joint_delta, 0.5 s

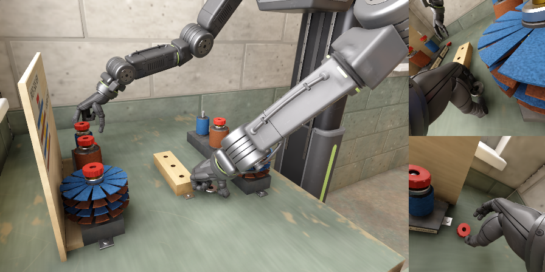R joints 28 13 -25 56 7 -42 45, 619 -200 61, 7 21 -98, 94 -35 0, 46, tips 13 10 105, 20 68 105, 6 68 105, -9 34 55, -18 33 50. L joints 46 40 -104 70 138 -21 -81, 392 154 -2, -17 -12 -98, -42 91 -3, 26, tips 13 -13 90, 13 -66 92, 5 -37 62, -8 -33 55, -18 -32 50. Torso joints 933. Base. Camera 658 595 358, -44 -81 -39, -88 46 4

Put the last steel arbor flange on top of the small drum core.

R501500500499501500499501t500499500i500500500r500500500l501500499 L497497503496501498496494t500496501i501506500m500500500r500499501l501500499
